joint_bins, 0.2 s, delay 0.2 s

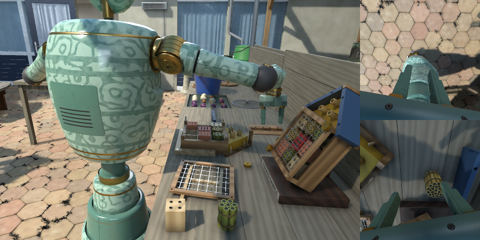R joints 44 74 -42 77 111 -113 4, 393 -592 138, -13 -8 -99, 51 -86 0, 75. L joints 25 63 -24 128 117 -130 -54, 343 330 162, 0 -1 -100, 54 -84 1, 29. Torso joints 383. Base. Camera -720 -554 514, 88 32 -34, 35 -94 1

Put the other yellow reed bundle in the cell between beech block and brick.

128 128 128 121 126 127 122 173 128 128 128 128 128 128 128 68 128 128 128 128
